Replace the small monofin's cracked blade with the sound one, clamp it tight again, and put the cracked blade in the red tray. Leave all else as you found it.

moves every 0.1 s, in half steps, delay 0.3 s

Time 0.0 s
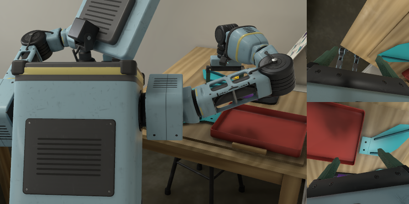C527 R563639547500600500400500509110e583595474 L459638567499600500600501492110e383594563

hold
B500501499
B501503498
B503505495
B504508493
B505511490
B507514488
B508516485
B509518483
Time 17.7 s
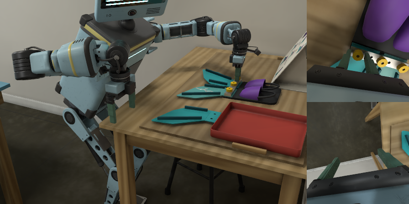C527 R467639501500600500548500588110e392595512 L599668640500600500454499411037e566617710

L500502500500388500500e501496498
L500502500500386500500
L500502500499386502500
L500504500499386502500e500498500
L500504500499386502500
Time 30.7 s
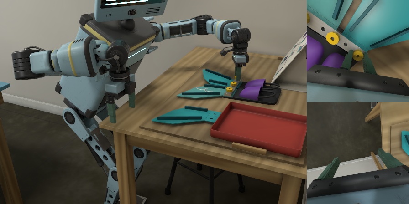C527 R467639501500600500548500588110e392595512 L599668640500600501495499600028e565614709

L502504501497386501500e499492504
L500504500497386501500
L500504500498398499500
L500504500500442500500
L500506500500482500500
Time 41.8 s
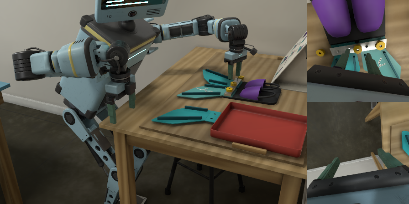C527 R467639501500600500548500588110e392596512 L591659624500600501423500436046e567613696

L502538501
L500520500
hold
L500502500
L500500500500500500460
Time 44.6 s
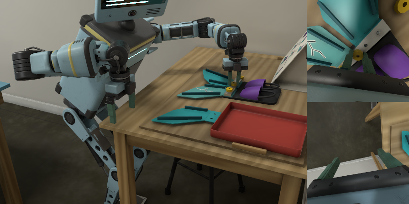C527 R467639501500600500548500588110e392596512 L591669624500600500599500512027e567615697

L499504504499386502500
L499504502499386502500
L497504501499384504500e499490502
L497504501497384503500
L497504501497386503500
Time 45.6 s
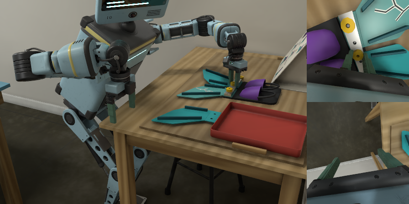C527 R467639501500600500548500588110e392596512 L591669624501600501436500577027e566612697

L500502500497552501500e500500506
L500498500498602499500
L500498500499614497500
L500500500501616498500
L500498500500614500500
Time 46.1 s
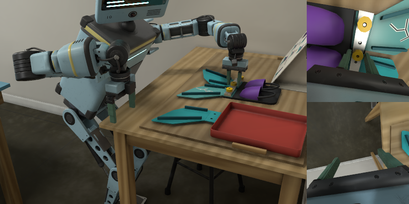C527 R467638501500600500548500588110e392596512 L591669624500600500419500558038e566612697

L500498500500614500500e500498500
L500500500501614498500
L501498498501614498500
L500500500501614498500
L500500500501614498500
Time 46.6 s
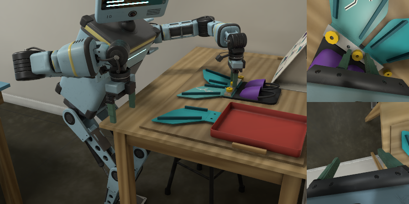C527 R467639501500600500548500588110e392596512 L591669624500600500513500599038e567614697

L500500500500614500500
L500500500500614500500
L500502500501614498500e500498500
L500500500501614498500
L500498500500614500500
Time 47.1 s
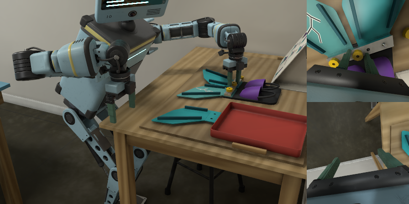C527 R467639501500600500548500588110e392596512 L591669624500600500593500537038e567615697

L500502500500614500500
L500502500501614498500
L500500500501614498500
L500500500500614500500e499498502
L500500500500614500500
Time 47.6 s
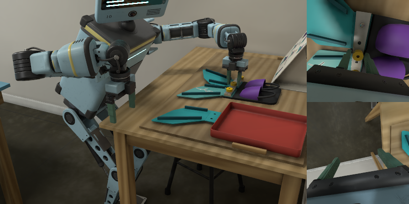C527 R467639501500600500548500588110e392596512 L591669624500600500577500436038e567616697

L500498500501614498500
L500500500501614498500
L500500500501614498500
L500500500501612498462
L500500500500554500500
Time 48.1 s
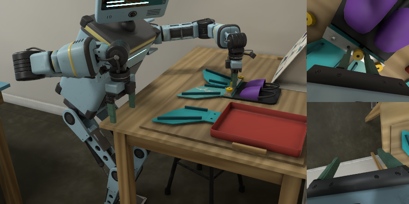C527 R467639501500600500548500588110e392596512 L591669624500600500481500402038e567617697

L500500500499464502500e499496502
L500502500499406502500
L500502500499388502500
L500502500499384502500
L500502500499384502500e499496504
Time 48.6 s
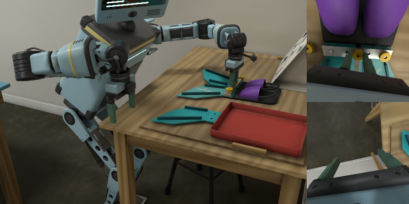C527 R467639501500600500548500588110e392596512 L591669624500600500449500414029e567618697

L499504502497386503500
L499504502497386503500
L501504503497386501500e499492502
L501504503497386501500
L499504502497386501500
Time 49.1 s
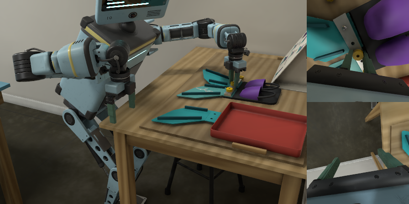C527 R467639501500600500548500588110e392597512 L591669624500600500551500414029e567617697

L499504502499386502500
L499504502499386502500
L499504502499386502500
L499504502499386502500e499496502
L499504502499386504500
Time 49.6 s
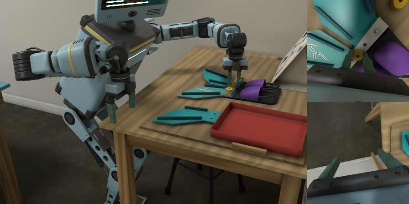C527 R467639501500600500548500588110e392596512 L591668624501600500600499503029e567615697

L499504502499384504500
L499504502499384504500e499494504
L499504502499386504500
L499504502497386503500
L499504502497386501500
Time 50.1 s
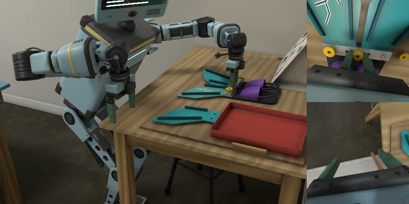C527 R467639501500600500548500588110e392596512 L591668624501600500545500589029e567615697

L499504502497386501500
Re500500500 L499504502497386503500e499494502
L500504500497386503500
L500506500497386501500
L500506500499408502500
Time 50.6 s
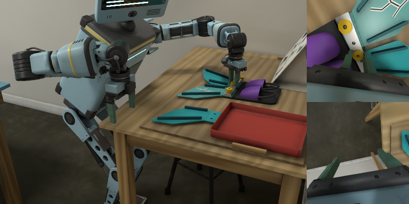C527 R467639501500600500548500588110e392596512 L591668624501600500443500582029e567613697

L500506500499452502500
hold
hold
L500504500500548500510
L500504500500596500509
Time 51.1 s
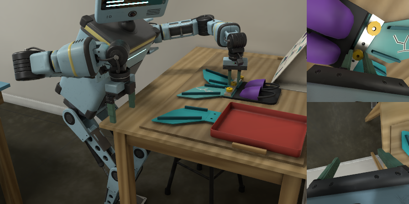C527 R467639501500600500548500588110e392596512 L591668624500600500402500522029e566612697

L500502500500614500500e501500503
L500498500501614498500
L500496500501614498500
L500498500501614498500
L500500500500614500500
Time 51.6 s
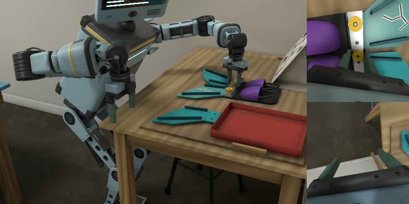C527 R467639501500600500548500588110e392596512 L591669624500600500437500577038e567613697

L500500500500614500500
L500500500501614498500e499498502
L500498500501614498500
L500498500501614498500
L500502500500614500500
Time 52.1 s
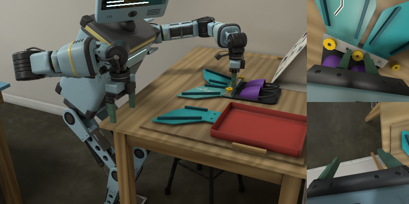C527 R467639501500600500548500588110e392596512 L591669624500600500537500593038e567614697

L500500500500614500500
L500500500501614498500
L500500500499614497500
L500500500500614500500e500498500
L500500500501614498500
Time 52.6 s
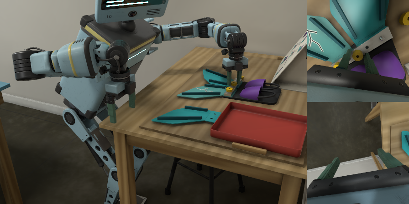C527 R467639501500600500548500588110e392596512 L591668624500600500599500512038e567615697

L500500500501614498500
L500500500500614500500
L500500500500614500500
L500500500501614498500
L500502500501614498500e499500502
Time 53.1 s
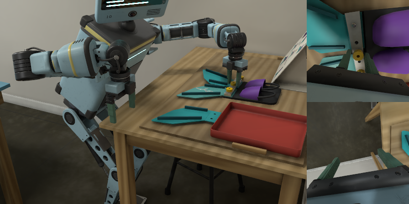C527 R467639501500600500548500588110e392596512 L591668624500600500558500419038e567616697

L500502500501614498500
L500500500501614498500
L500500500501608498462
L500500500500538500500
L500500500500448500500e499494502
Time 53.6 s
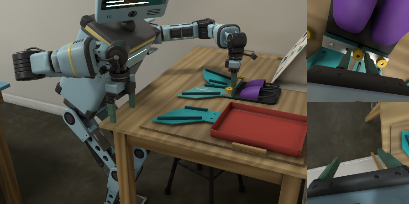C527 R467639501500600500548500588110e392596512 L591668624500600499457500410038e567617697

L500500500499398502500
L500500500499386502500
L502500501499384502500
L502500501499384502500e499496502
L502502501499386502500
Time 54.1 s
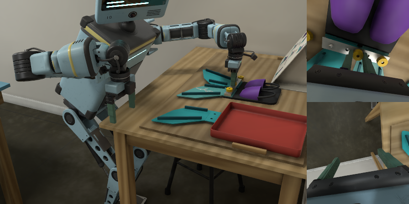C527 R467639501500600500548500588110e392596512 L591668624500600500473500404027e567617697

L501502503497386503500
L501502503497386503500
L501502503497386501500e499494504
L501502503497386501500
L499502502497384501500
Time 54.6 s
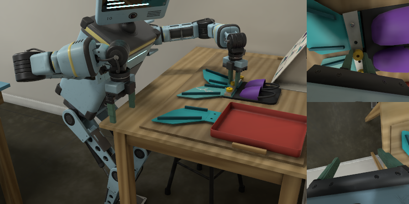C527 R467639501500600500548500588110e392597512 L591668624500600500571500430027e567617697

L499502502499384502500
L499502502499386502500e499496502
L499502502499386502500
L499504502497386501500
Re500500500 L499504502497386501500e499494504
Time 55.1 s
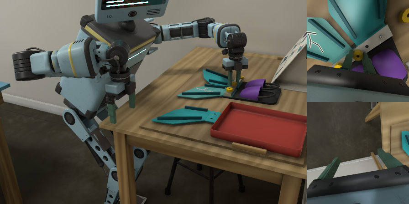C527 R467639501500600500548500588110e392596512 L591668624501600500596499529027e567616697

L499504502499386504500
L497504501497386503500
L497504501497386503500
L497504501497386503500e501492504
L497504501497386503500
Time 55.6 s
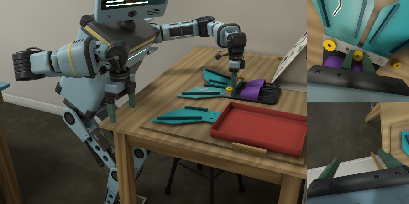C527 R467639501500600500548500588110e392596512 L591668624501600500521499598027e567614697

L498504499497386503500
L498504499497386503500
L498504499495386503500
L498504499497416501500
L498504499497462501500
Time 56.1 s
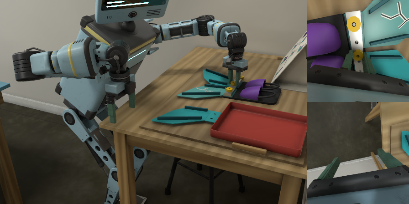C527 R467639501500600500548500588110e392596512 L591668624501600501424500566027e566612697

L500504500497490501500
hold
L500504500498502499511
L500504500498530499500
L500502500498576499500
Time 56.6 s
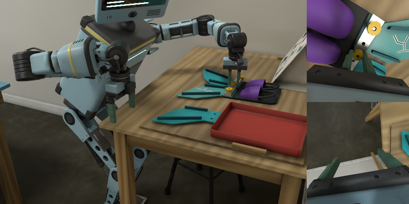C527 R467639501500600500548500588110e392596512 L591668624500600500402500522027e566612697

L500498500500606500500e500500500
L498498499501614498500
L499498497501614498500
L500500500501614498500
L500498500500614500500
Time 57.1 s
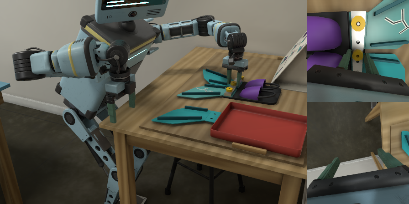C527 R467638501500600500548500588110e392596512 L591668624500600500430500572038e567613697

L500498500500614500500
L500498500501614498500e500498500
L500500500501614498500
L500500500501614498500
L502500501500614500500
